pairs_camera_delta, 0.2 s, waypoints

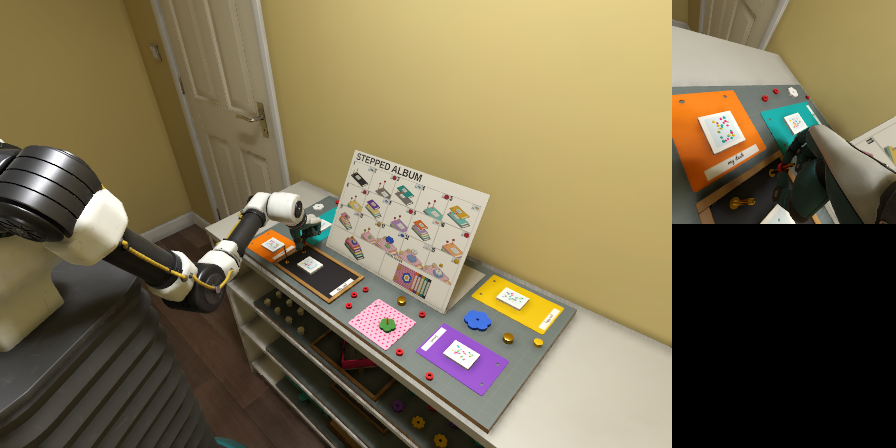R -95 62 1207, 8 83 55, 27 -55 79, 3, tips 17 33 106, 18 59 108, 6 45 65, -10 42 58, -22 41 53. Base. Camera 1558, -8 -83 -56

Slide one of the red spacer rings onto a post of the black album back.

position x=+1 y=+5 z=+3 rotation rx=+0.1 ry=-0.3 rz=-0.1 grip=-3 thumb thumb_x=+0 thumb_y=+2 thumb_z=-1 index index_x=+1 index_y=-4 index_z=-2 middle middle_x=+0 middle_y=+0 middle_z=+0 ring ring_x=+0 ring_y=-1 ring_z=+0 little little_x=+0 little_y=+0 little_z=+0 | base forward=+0 left=+0 turn_left=+0.0
